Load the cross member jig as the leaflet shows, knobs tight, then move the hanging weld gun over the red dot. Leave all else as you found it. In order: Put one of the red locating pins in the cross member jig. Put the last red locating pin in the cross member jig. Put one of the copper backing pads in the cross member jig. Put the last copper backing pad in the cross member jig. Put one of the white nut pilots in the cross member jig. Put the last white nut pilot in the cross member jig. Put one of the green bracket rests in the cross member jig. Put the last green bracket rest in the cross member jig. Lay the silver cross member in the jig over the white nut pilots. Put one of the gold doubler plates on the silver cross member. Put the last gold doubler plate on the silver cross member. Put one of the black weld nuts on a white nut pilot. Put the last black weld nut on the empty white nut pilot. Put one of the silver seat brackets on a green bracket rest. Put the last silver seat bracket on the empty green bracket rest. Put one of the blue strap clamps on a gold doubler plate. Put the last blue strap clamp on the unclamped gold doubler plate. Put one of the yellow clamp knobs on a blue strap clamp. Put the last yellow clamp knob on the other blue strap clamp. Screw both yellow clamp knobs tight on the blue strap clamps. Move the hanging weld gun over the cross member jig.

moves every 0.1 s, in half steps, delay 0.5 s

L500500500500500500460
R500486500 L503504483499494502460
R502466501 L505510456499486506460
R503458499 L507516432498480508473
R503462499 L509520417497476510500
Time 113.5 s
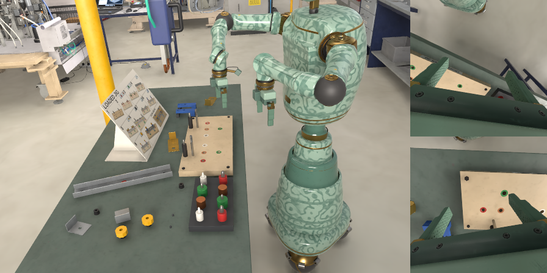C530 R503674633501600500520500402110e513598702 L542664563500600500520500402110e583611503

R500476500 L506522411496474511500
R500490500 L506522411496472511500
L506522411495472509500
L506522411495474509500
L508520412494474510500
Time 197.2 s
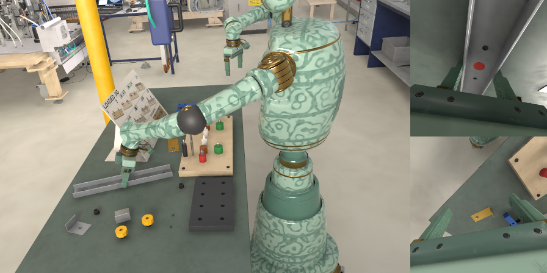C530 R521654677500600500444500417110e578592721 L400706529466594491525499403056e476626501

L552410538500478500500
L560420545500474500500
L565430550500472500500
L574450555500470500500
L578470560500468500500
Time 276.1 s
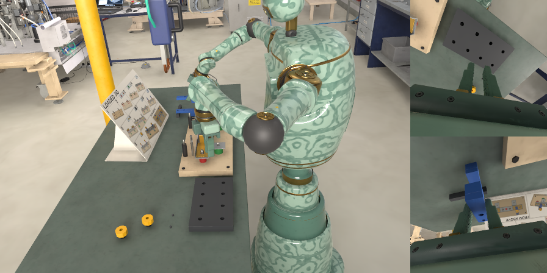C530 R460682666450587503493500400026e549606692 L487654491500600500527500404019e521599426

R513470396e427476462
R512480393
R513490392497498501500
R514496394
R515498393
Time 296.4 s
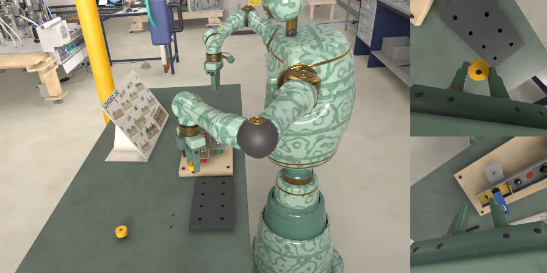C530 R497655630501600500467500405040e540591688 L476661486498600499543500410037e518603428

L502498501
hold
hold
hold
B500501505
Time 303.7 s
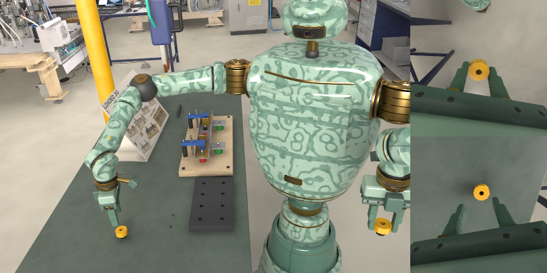C530 R413688460500600500510500401052e438605523 L585654401500600500597500475037e658600399

R501522503
hold
hold
R500498500
R500498500500500500460
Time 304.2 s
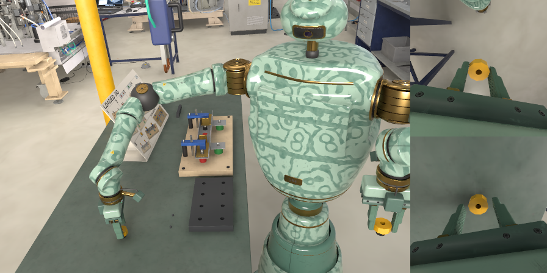C530 R415699458501600501511500401052e439611518 L585654401500600500597500475037e658600399

R500498500500500500460
R500498500500500500462
hold
hold
hold
R503468502500498500500 L492500505500490500500
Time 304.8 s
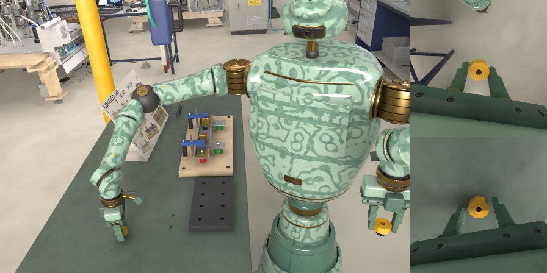C530 R415701458501600500511500401039e439613517 L585654401500600500597500475037e658600399

R510438503500496500500 L483500506500480500500
R532428512500490500500e493450535 L476500509500472500500
R557432522500482500500 L472502511500466500500
R573438527501478498500 L470502512500464500500
R578442530501476498500 L470502512499464502500
R579444531501476498500 L468502511499464502500
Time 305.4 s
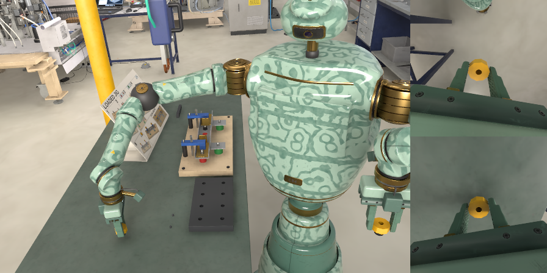C530 R415696458501600500512500401037e438611518 L584654401501600500598499481037e657600399

R580446529501474498500 L470502512502464501500
R580446529501474498500 L471502510502464501500
R579444528501476498500 L469502509500464500500
R580444529501476498500 L468500511500464500500
R578446530501474498500 L470502512500464500500
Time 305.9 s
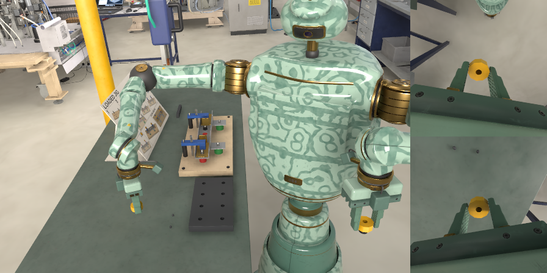C530 R432679464500600500530500405037e437600531 L576655404501600499599499513037e648600394

R576448529501474498500 L471502510499464502500
R573450527501478498500 L470502512499464502500
R557462522501482498500 L470502512500464500500
R536474514501488498500 L469502509500464500500
R518488506501494498500 L468502511500464500500
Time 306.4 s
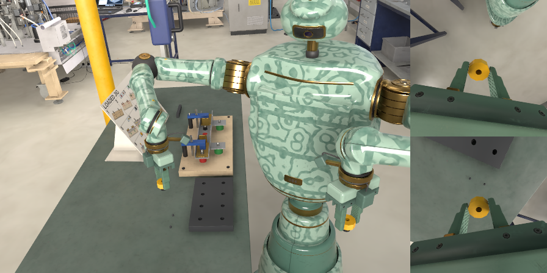C530 R453664472499600499552500415037e438595541 L567656407501600500588499547037e638602390

R508496502 L470502512502464501500
L471502510501464503500
L469502509499464502500
L468502511500466500500
L470502512500464500500
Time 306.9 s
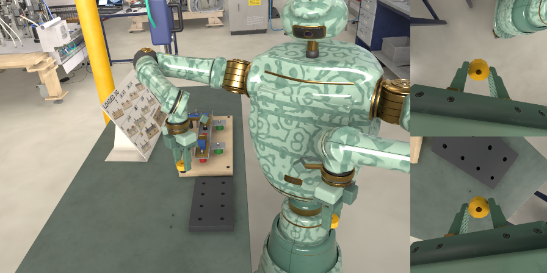C530 R468654478500600500566500425037e439591544 L558656410501600500566500575037e628604388

L470502512500464500500
L470502512500464500500
L469502509500464500500
L469502509500464500500
L470502512500464500500
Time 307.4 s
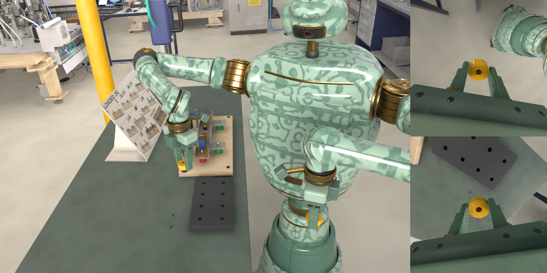C530 R468654478500600500566500425037e439591544 L549657413500600500537500593037e618607387

L470500512500466500500
L470500512499466502500
L469502509499464502500
L471502510500464500500
L470502512500464500500e466520510
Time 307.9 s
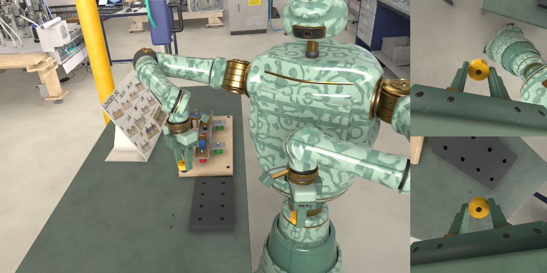C530 R468654478500600500566500425037e439591544 L540658416500600500502500600037e608610388

L468502511500464500500
L468502511500464500500
L471502510500464500500
L471502510500464500500
L470502512499464502500
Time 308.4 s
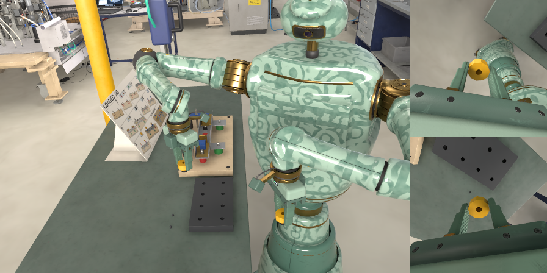C530 R468654478500600500566500425037e439591544 L532659419500600500468500595037e598613389

L470502512500464500500
L468502511500464500500e470500512
L468502511500464500500e472496511
L470502512500464500500
L470502512500464500500
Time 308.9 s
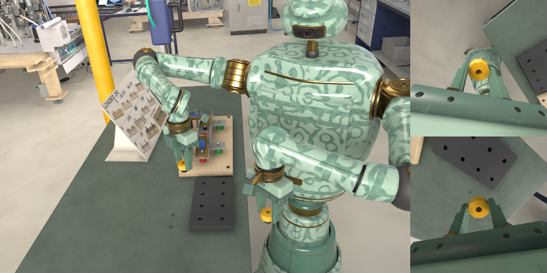C530 R468654478500600500566500425037e439591544 L523660422500600500437500578037e589617393

L471502510500466500500e474494513
L471502510499464502500
L470500512499464502500
L470500512500464500500e471496518
L468502511500464500500e474492517
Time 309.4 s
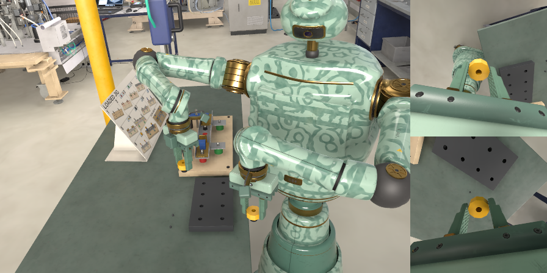C530 R468654478500600500566500425037e439591544 L514661426501600500414500551037e580617397

L468502511500464500500e475498518
L470502512500464500500e475496518
L470502512500464500500e475494518
L469502509500464500500
L469502509500464500500
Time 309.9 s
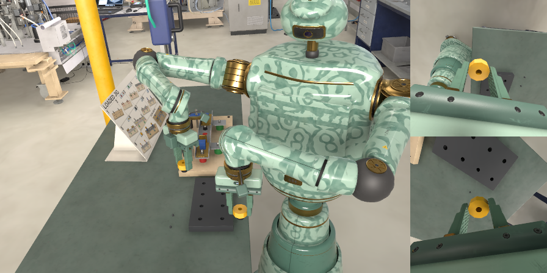C530 R468654478500600500566500425037e439591544 L505661429500600500402500518037e573617401

L470502512500466500500
L471502513499466502500e479492520
L476500509499472502500
L483498506502480501500
L490500506502486501500
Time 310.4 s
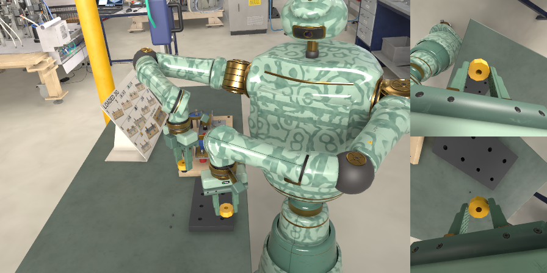C530 R468654478500600500566500425037e439591544 L496662431501600500401501483037e565616407

L494500503500490500500
hold
hold
hold
hold
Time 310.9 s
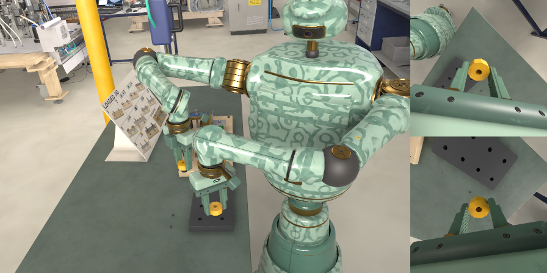C530 R468654478500600500566500425037e439591544 L490663434500600500409500458037e559615412

hold
R503498499
hold
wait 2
B499499499
B496496495
